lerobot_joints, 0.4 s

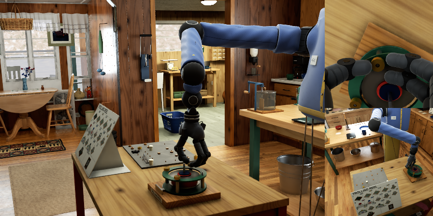R joints 98 13 -114 99 -68 2 49, 721 48 936, 2 -3 -100, -59 81 -4, 20, tips 0 -22 159, 15 20 160, -15 20 160. Torso joints 799. Base. Camera 1014 1394 1396, -13 -98 -17, -99 14 -3
{"j1.pos": 97.6, "j2.pos": 12.7, "j3.pos": -114.2, "j4.pos": 98.8, "j5.pos": -68.4, "j6.pos": 2.3, "j7.pos": 49.4, "grip.pos": 13, "thumb_x.pos": 0.0, "thumb_y.pos": -22.3, "thumb_z.pos": 158.7, "index_x.pos": 15.2, "index_y.pos": 19.8, "index_z.pos": 159.7, "middle_x.pos": -15.2, "middle_y.pos": 20.0, "middle_z.pos": 159.5, "t1.pos": 799.0, "forward.pos": 0.0, "left.pos": 0.0, "turn_left.pos": 0.0}

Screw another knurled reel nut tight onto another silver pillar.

{"j1.pos": 101.3, "j2.pos": 12.0, "j3.pos": -119.5, "j4.pos": 100.9, "j5.pos": -61.5, "j6.pos": 3.2, "j7.pos": 4.8, "grip.pos": 12, "thumb_x.pos": 0.0, "thumb_y.pos": -21.3, "thumb_z.pos": 158.3, "index_x.pos": 15.2, "index_y.pos": 20.1, "index_z.pos": 159.7, "middle_x.pos": -15.2, "middle_y.pos": 20.6, "middle_z.pos": 159.7, "t1.pos": 798.6, "forward.pos": 0.0, "left.pos": 0.0, "turn_left.pos": 0.0}
